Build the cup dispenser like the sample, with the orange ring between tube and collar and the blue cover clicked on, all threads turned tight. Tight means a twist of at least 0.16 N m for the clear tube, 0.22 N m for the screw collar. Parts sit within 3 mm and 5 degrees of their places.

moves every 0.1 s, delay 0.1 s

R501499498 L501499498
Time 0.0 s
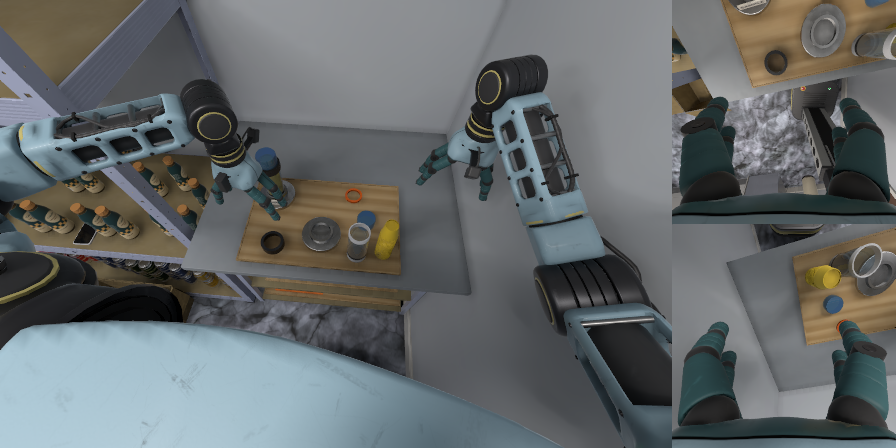C560 R566616342500600500405500531112t519434631i519566631m481566631r481434631e582587272 L457621333500600500595500469112t519566631i519434631m481434631r481566631e393561292

L501504493
L501512484
L500524471
L501536457
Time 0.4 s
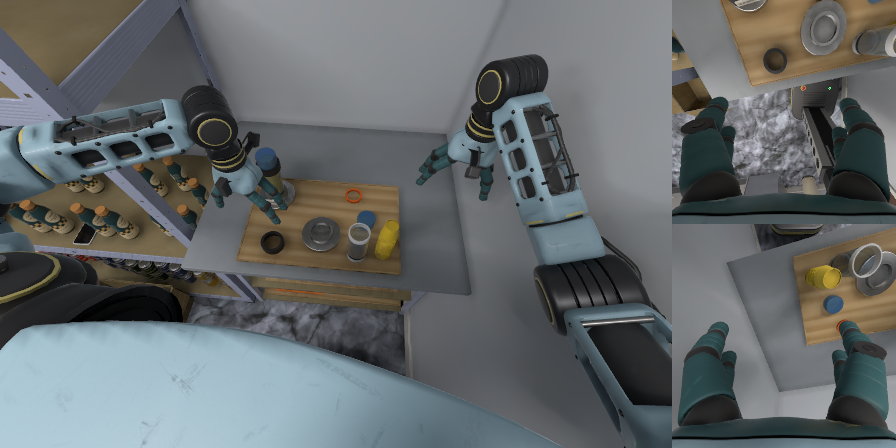C560 R566616342500600500405500531112t519434631i519566631m481566631r481434631e582587272 L457626328500600500595500469112t519566631i519434631m481434631r481566631e392561290

L500545447
L501550440
L501552437
L502553436
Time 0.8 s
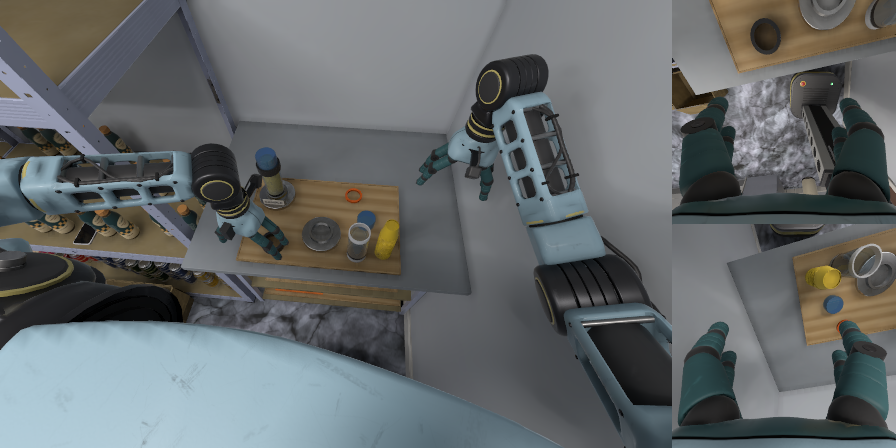C560 R566616342500600500405500531112t519434631i519566631m481566631r481434631e582587272 L458640312500600500595500469112t519566631i519434631m481434631r481566631e389562286

L501552436
L501550438
L501544445
L501535456
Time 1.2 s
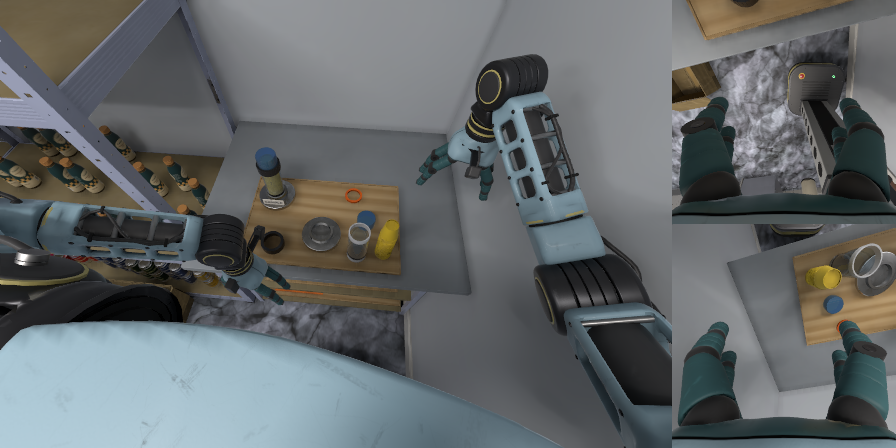C560 R566616342500600500405500531112t519434631i519566631m481566631r481434631e582587272 L458659291500600500595500469112t519566631i519434631m481434631r481566631e390568284

L501523470
hold
hold
L501501497
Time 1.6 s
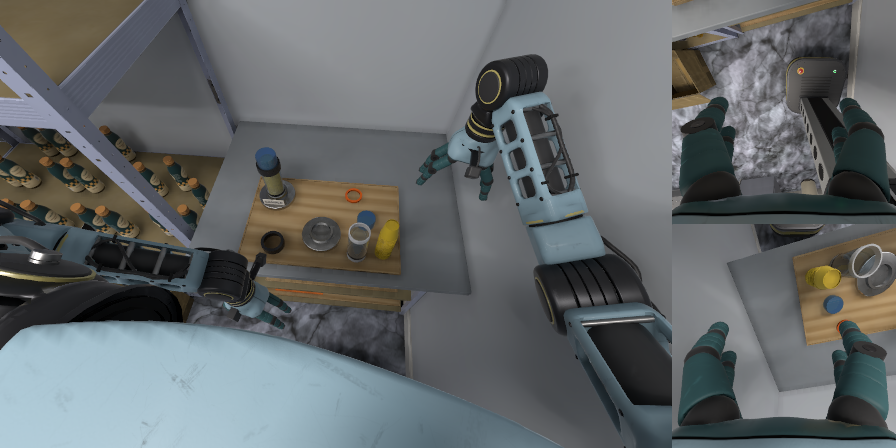C560 R566616342500600500405500531112t519434631i519566631m481566631r481434631e582587272 L458663286500600500595500469112t519566631i519434631m481434631r481566631e390572283

hold
hold
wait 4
L501499498 B500501501
B502506506
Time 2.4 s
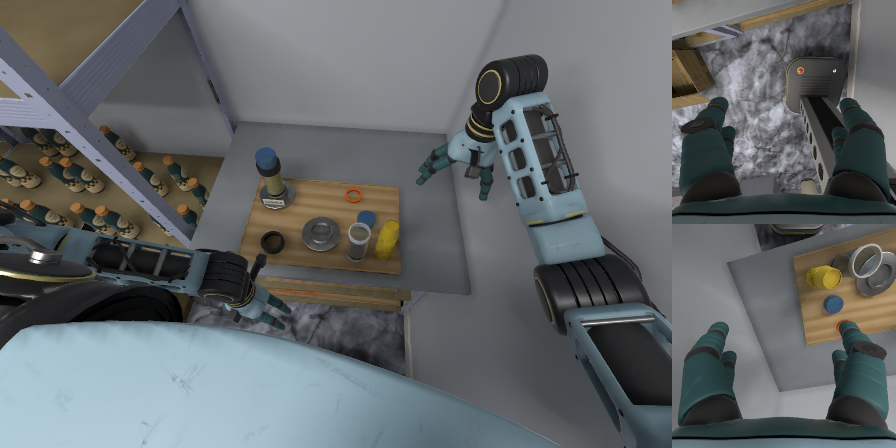C560 R566616342500600500405500531112t519434631i519566631m481566631r481434631e582587272 L458663285500600500595500469112t519566631i519434631m481434631r481566631e390572283

B505516516
R498500500 B509527527
B511537536
B513545544
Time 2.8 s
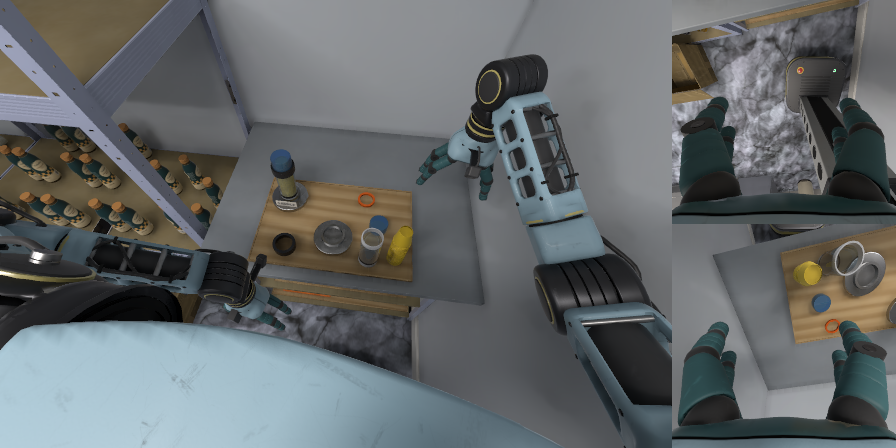C560 R565616343500600500405500531112t519434631i519566631m481566631r481434631e583587270 L457663286500600500595500469112t519566631i519434631m481434631r481566631e392572284

B515552550
B516556555
B516558557
B515557556
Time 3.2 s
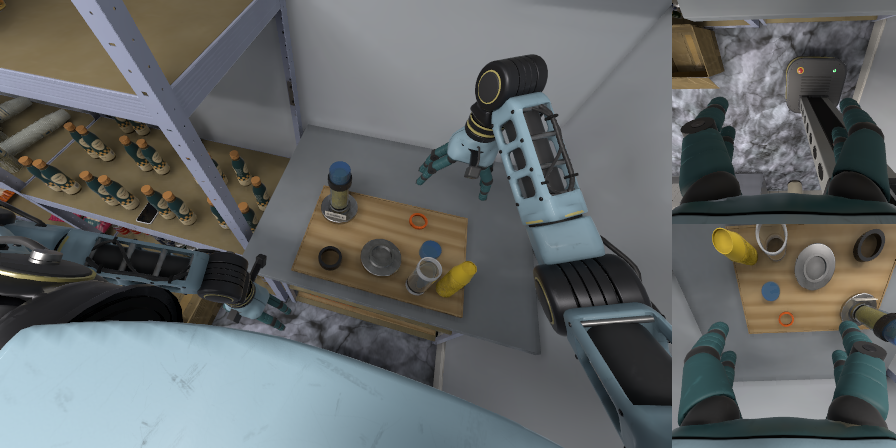C560 R566616342500600500405500531112t519434631i519566631m481566631r481434631e582587271 L458663285500600500595500469112t519566631i519434631m481434631r481566631e390572282

B515555554
B514550549
B513544543
B510535535
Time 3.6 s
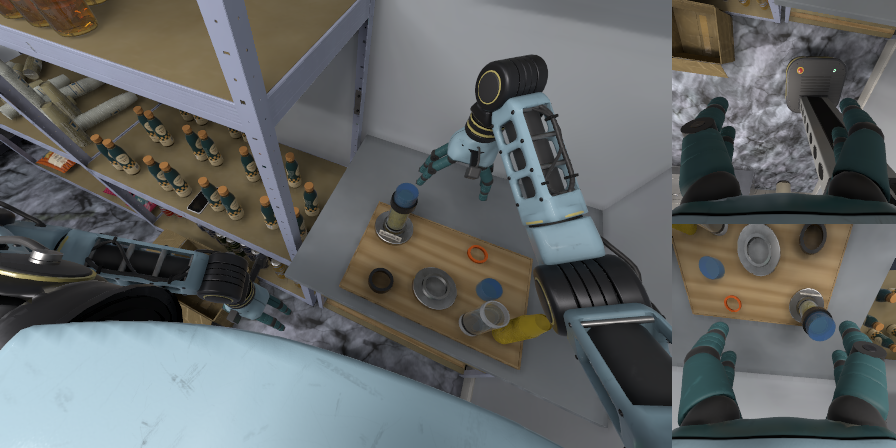C560 R567616342500600500405501531112t519434631i519566631m481566631r481434631e586587268 L459663284501600500595499469112t519566631i519434631m481434631r481566631e394572282

B508525526
B505515515
hold
hold
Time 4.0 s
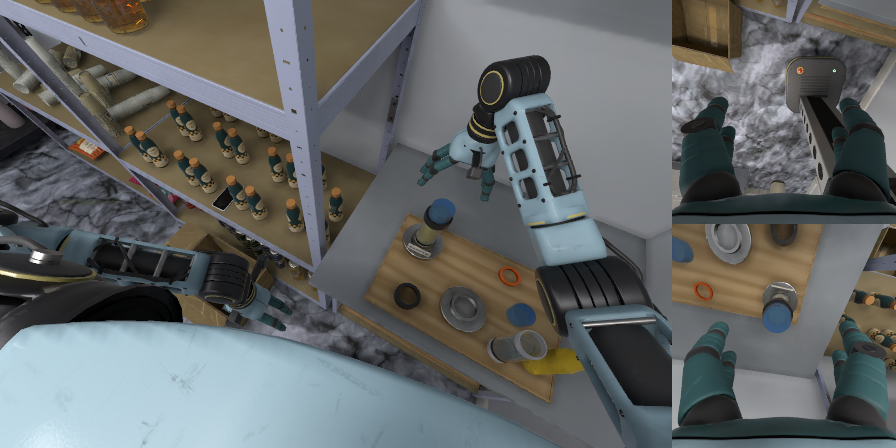C560 R567616342500600500405500531112t519434631i519566631m481566631r481434631e584587271 L459663284501600500595499469112t519566631i519434631m481434631r481566631e392573283

hold
hold
hold
R499492498500499500500t500503500i500497500m500497500r500503500e506495501
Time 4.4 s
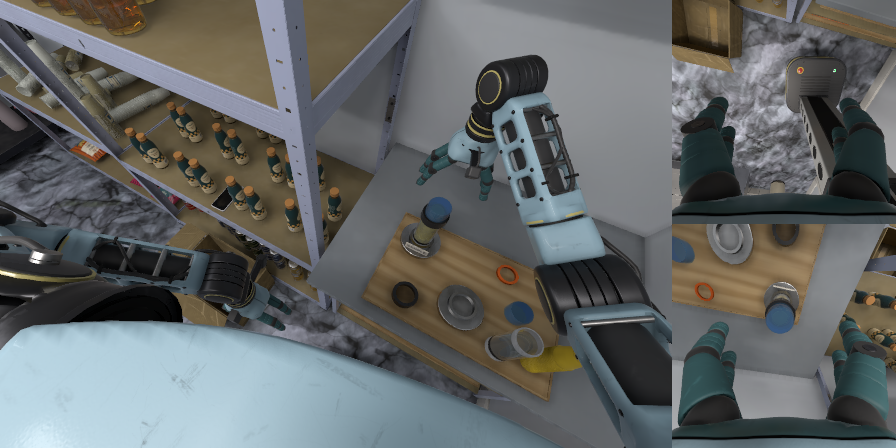C560 R566616342500600500405500531112t519434631i519566631m481566631r481434631e582587272 L458663285500600500595500469112t519566631i519434631m481434631r481566631e390572283

R503486492500497500500t500512500i500488500m500488500r500512500e517491499
R513487477500492500500e534493488
R523495460500487500500t500511500i500489500m500489500r500511500e548498474
R531506444500480500500t500511499i500490499m500490499r500510499e562499457
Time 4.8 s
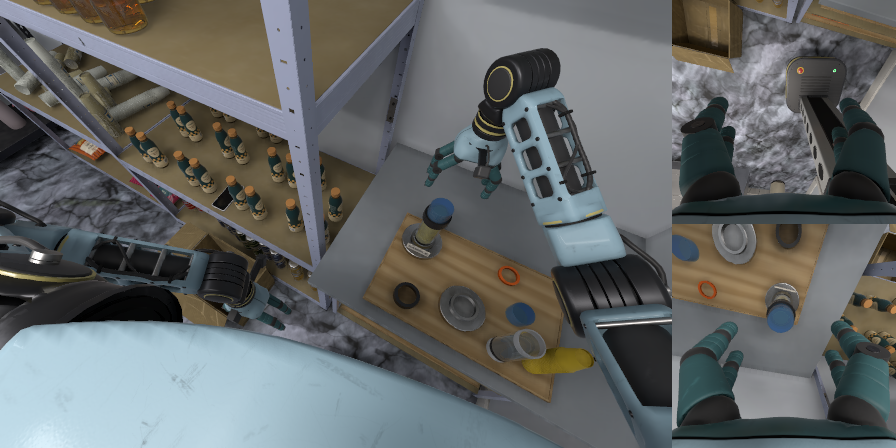C560 R569613337501600500403501524092t519446631i519555632m481555632r481446632e591585268 L458663285500600500595500469112t519566631i519434631m481434631r481566631e391572283

R536514433500475500500t500511500i500489500m500489500r500511500e570493444
R537520427499470500500t500511500i500489500m500489500r500511500e572482434
R538524424498467501500t500504500i500494500m500494500r500506500e564478428
R538527424497466501500t500515499i500477498m500477498r500523498e552478424
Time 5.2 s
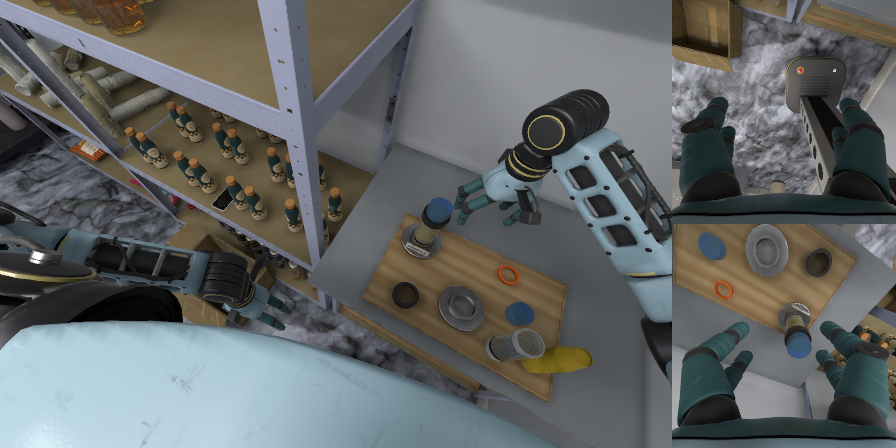C560 R580618317501600502400501494069t519458631i519543631m481543631r481457631e613582249 L458663285500600500595500469112t519566631i519434631m481434631r481566631e390572283

R538528425498465501500t500504500i500494500m500494500r500506500
R537529426498465501500t500517498i500475496m500475496r500525496
R537530427499465500500t500495500i500507500m500507500r500493500
R536532428499466500500
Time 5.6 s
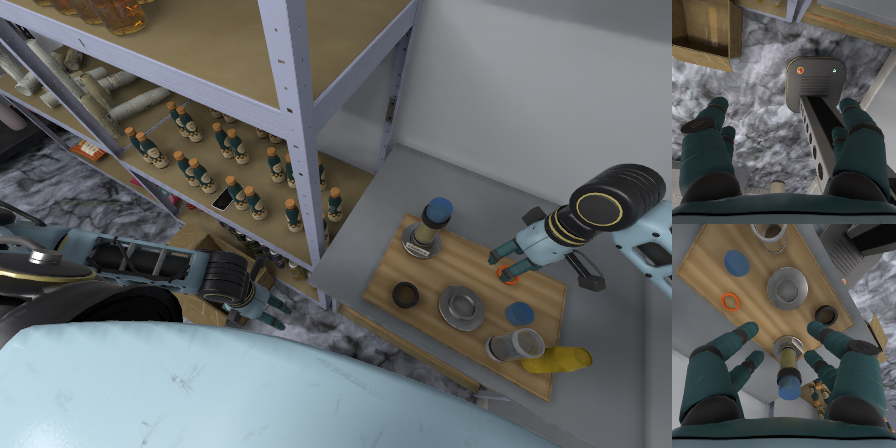C560 R593628293500600501410501457040t519470630i519526630m481526630r481474630e625574224 L458663285500600500595500469112t519566631i519434631m481434631r481566631e390572284

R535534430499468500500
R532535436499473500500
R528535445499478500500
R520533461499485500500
